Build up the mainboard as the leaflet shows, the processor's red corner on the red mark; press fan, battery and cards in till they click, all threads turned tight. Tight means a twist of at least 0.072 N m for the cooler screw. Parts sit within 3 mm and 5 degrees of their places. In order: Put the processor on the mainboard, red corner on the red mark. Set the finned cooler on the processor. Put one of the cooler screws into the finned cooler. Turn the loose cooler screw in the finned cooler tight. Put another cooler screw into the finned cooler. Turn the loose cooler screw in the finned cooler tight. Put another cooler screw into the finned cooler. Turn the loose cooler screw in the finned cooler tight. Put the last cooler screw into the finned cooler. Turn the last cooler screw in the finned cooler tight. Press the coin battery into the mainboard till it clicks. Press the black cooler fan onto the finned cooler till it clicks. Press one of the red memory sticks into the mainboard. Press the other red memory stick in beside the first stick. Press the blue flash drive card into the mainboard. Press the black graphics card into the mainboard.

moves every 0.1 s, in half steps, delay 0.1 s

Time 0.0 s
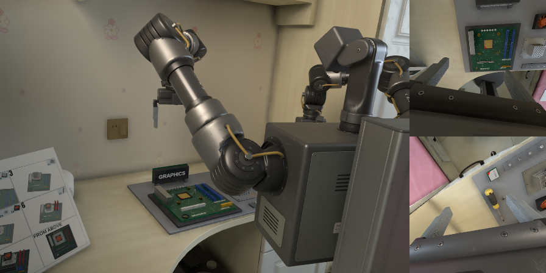C515 R605597568500600500404500473110e656516535 L475574534500600500596500527110e469501471

hold
R500498500 L500496500
R500490500e500490500 L500490500e500490500
R500478500e500478500 L500480500e500480500
R501468498e500468500 L500468500e498468499
R501460498e500460500 L501460498e500460500
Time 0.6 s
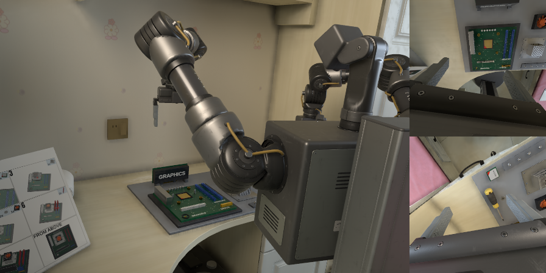C515 R605595568500600500404500473110e656514535 L475572534500600500596500527110e469499471

R501450498e501454498 L501450498e503454499
R500444500e499450497 L500444500e505450499
R500446500e499452497 L500446500e504452500
R500450500e498452499 L500450500e502454501
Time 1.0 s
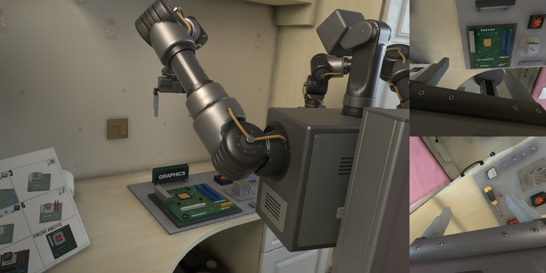C515 R605586568500600500404500474110e656505535 L475563534500600500596500527110e469491471

R500456500e500454500 L500456500e500456500
R500458500e500456500 L500458500e498456499
R500456500e500456500 L501456498e498456499
R500456500e500456500 L501456498e498456499
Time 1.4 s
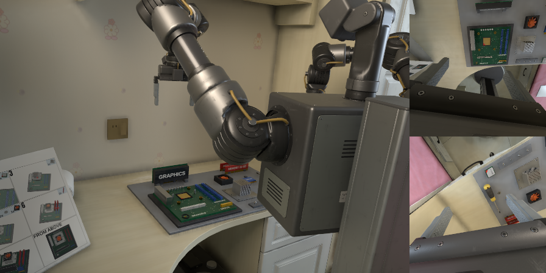C515 R605577568500600500404500473110e656496535 L475553534500600500596500527110e470482471

R500454500e500454500 L500454500e500454500
R500456500e502456501 L498456499e500454500
R500454500e500456500 L500454500e500454500
R500456500e500456500 L500456500e500456500
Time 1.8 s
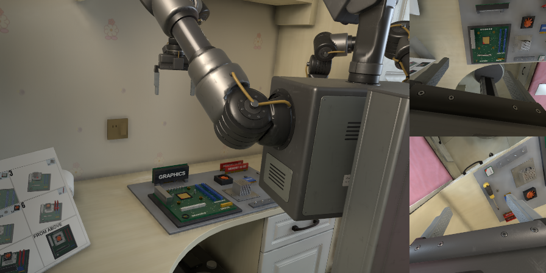C515 R605567568500600500404500473110e656485535 L475543534500600500596500527110e470471471

R500454500e500454500 L500454500e500454500
R501458498e502456501 L500456500e497456501
R501452498e500454500 L500452500e500454500
R500456500e500456500 L500456500e500456500
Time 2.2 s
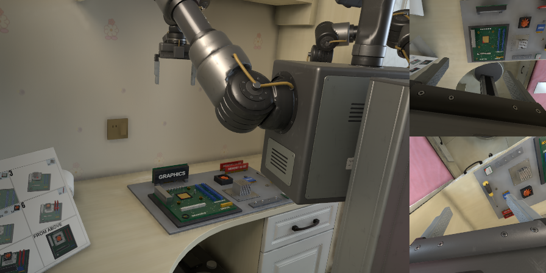C515 R605558568500600500404500473110e656476535 L475534534500600500596500527110e470462471

R500456500e500456500 L501458498e500456500
R500456500e500456500 L501456498e498456499
R500454500e500454500 L500454500e500454500
R500454500e500454500 L500454500e500454500
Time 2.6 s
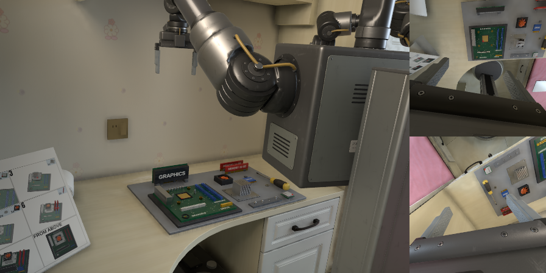C515 R605549568500600500404500473110e656468535 L475526534500600500596500527110e470453471

R500454500e500454500 L500454500e500454500
R500456500e500456500 L500456500e498456499
R500462500e501458503 L500462500e496458500
R501472498e502466504 L500472500e493466500
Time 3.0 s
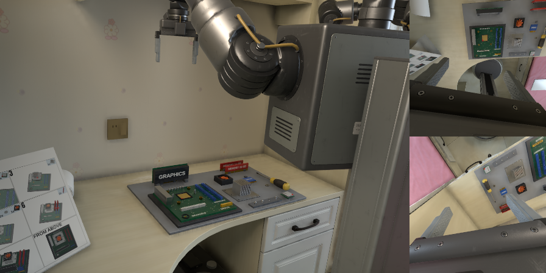C515 R605541568500600500404500473110e656461535 L475518534500600500596500527110e470446471

R501482498e501478503 L500482500e496478500
L500492500
hold
hold
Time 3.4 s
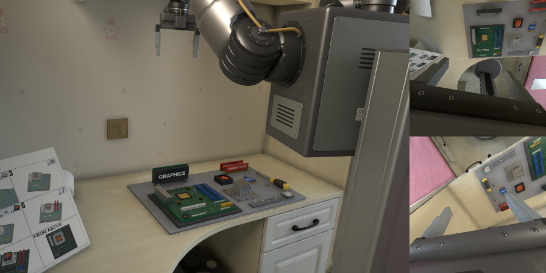C515 R605537568500600500404500473110e656456536 L475514534500600500596500527110e469441471

hold
hold
B500500503
B501500512
B502500523
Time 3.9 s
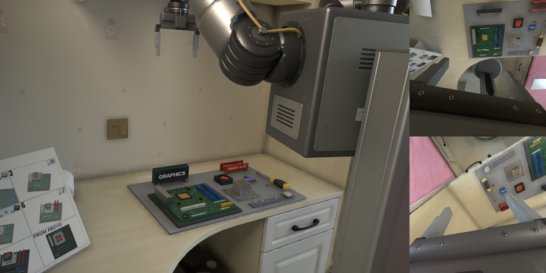C515 R604537568500600500404500473110e656456536 L474514533500600500596500527110e469441471

R496500500 L497500498 B503500535
R493500500 B504500545
L493500495 B504500554
R496498499 B505500561
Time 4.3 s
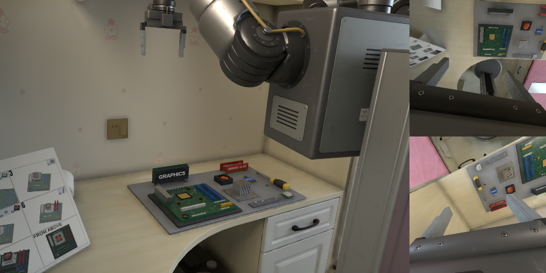C515 R587537571500600500407500463110e645456543 L462514521500600500593500538110e464441460

B505500568
R500498497 B506500575
L499500499 B506501579
B507501581
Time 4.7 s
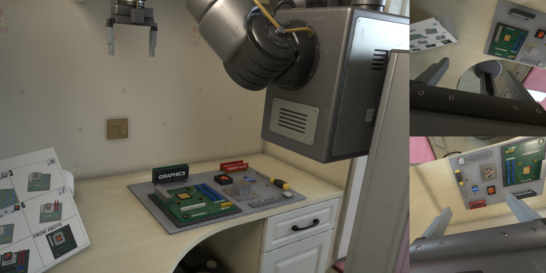C515 R555537570500600500417500444110e619456554 L443514496500600500583500556110e458441437

B507501582
B507501582
B506501579
R502498499 B506501575
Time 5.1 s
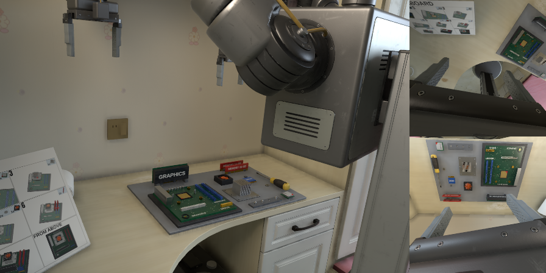C515 R519537561500600500432500426110e585456560 L428514462500600500567500574110e456441409

B506500571
B505500563
B504500557
R502500501 B504500549
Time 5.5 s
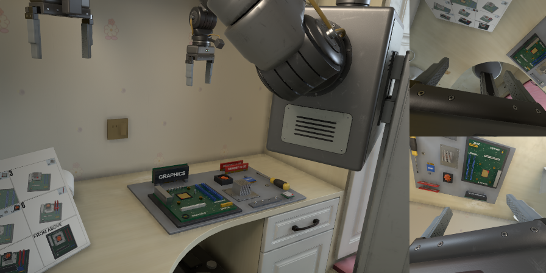C515 R489537545500600500450500413110e549456558 L422514428500600500550500587110e462441380

L503498503 B503500538
R503500503 B502500528
B501500517
R505500505 L503498506
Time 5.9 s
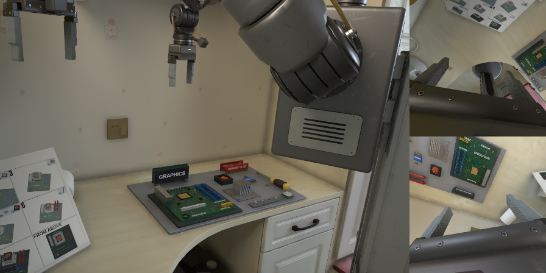C515 R478537537500600500458500409110e537456555 L421514415500600500542500591110e466441370

hold
hold
hold
hold
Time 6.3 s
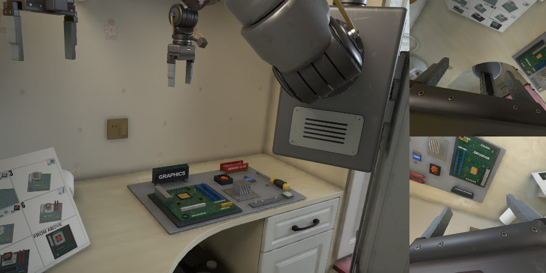C515 R479537537500600500458500409110e537456556 L422514416500600500542500591110e466441370

hold
E496500
E477502
E446505
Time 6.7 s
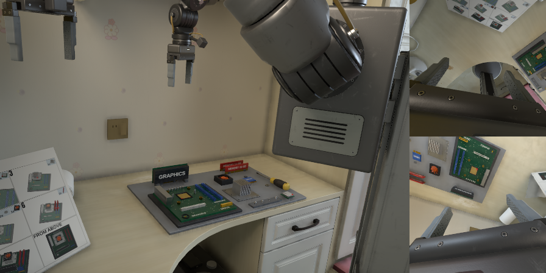C515 R479537537500600500458500409110e537456556 L421514415500600500542500591110e466441370

E411508
E385510
E375510
E383509
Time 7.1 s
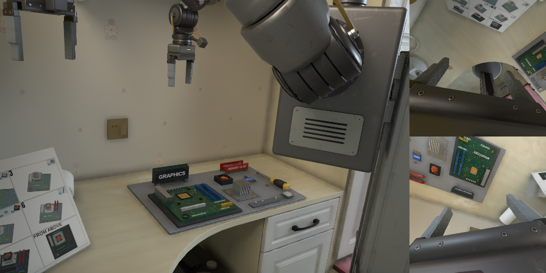C515 R479537537500600500458500409110e537456556 L421514415500600500542500591110e466441370

E408507
E444505
hold
hold
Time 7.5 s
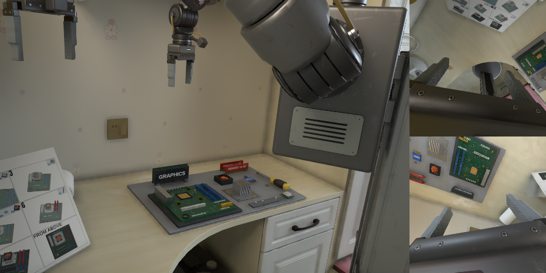C515 R479537537500600500458500409110e537456556 L422514415500600500542500591110e466441370

hold
hold
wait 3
R502506501
R504518505497500500500
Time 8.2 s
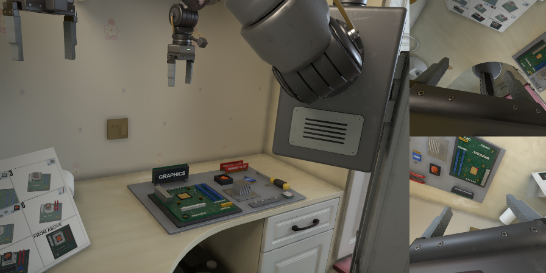C515 R479537537500600500458500409110e537456556 L421514415500600500542500591110e466441370

R508538509494500501500
R514558515490500500500
R521578518487500500500
R530594520487500500500e521578558
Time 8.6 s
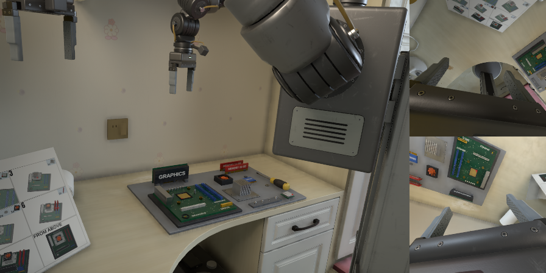C515 R480546539500600495458496409110e538461560 L421514415500600500542500591110e466441370

R537608521486502502500e531594566
R550620520483504502500e544604568
R563632520482508504500e559610567
R578638519484510505500e576614565
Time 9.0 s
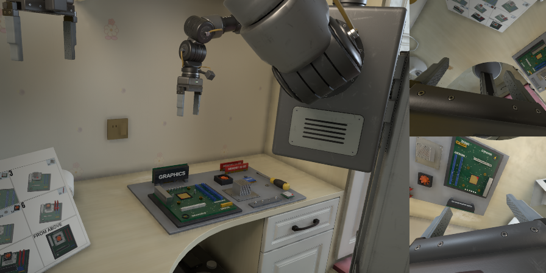C515 R488568543499599485457486411110e543478572 L421514415500600500542500591110e466441370

R591636519485514504500e590614560
R607634518488518503500e606616552
R621628516490522503500e619606542
R630618513493524502500e628592529
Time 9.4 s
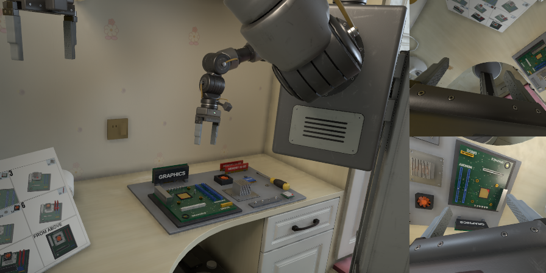C515 R507595547495597476448477418110e560500584 L421514416500600500542500591110e465441370

R639602515497526500500e638572519
R651590519501528498500e644556508
R656574520505528496500e643534500
R653556520509526494500e634518491
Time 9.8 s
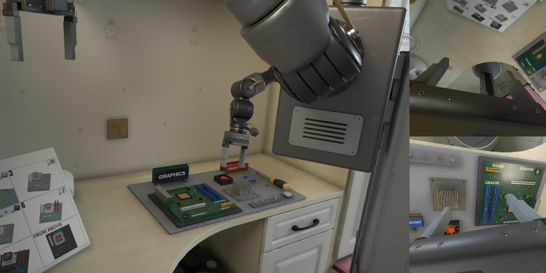C515 R535615550491597476434476429110e586516588 L421514415500600500542500591110e466441370

R652542522513524492500
R646526522514522491500
R634512521514520491500
R621502519516518489500
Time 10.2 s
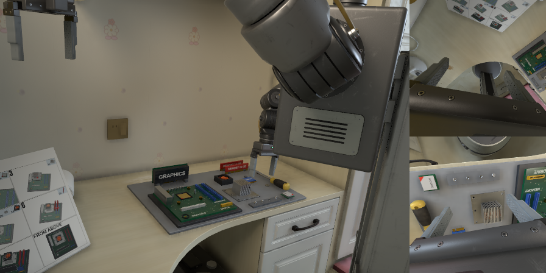C515 R564622555493599486422486439110e611516586 L422514415500600500542500591110e466441370

R607494518516516489500
R591490516514512491500
R570490513510508493500
R551492509509506494500
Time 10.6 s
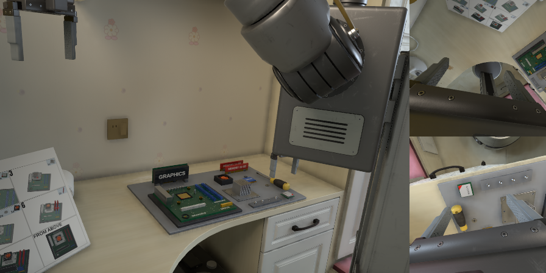C515 R584621559498600497416496446110e626510582 L422514415500600500542500591110e466441370

R532494507
hold
hold
R500500500
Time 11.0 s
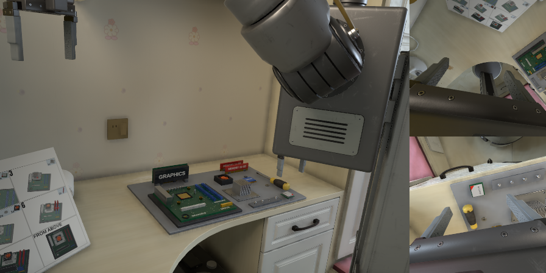C515 R590620560500600500415500447110e631507580 L422514415500600500542500591110e466441370

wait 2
R501536498501500498460
R501570498501500498460
R501586498498500499460
R499572502500500500460
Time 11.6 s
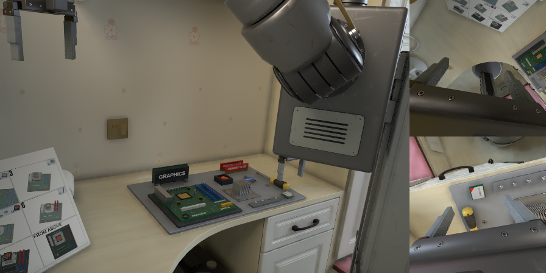C515 R590626559500600500415500447094e627511582 L422514415500600500542500591110e466441370

R500544500
hold
hold
hold
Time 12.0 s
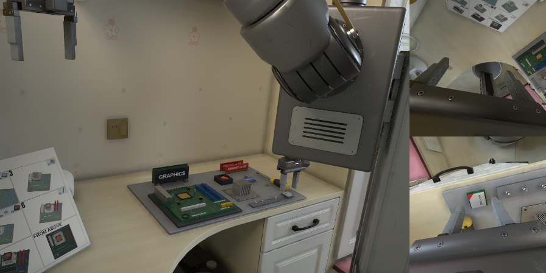C515 R590636560500600500415501447054e622516583 L421514416500600500542500591110e466441370

hold
hold
hold
hold
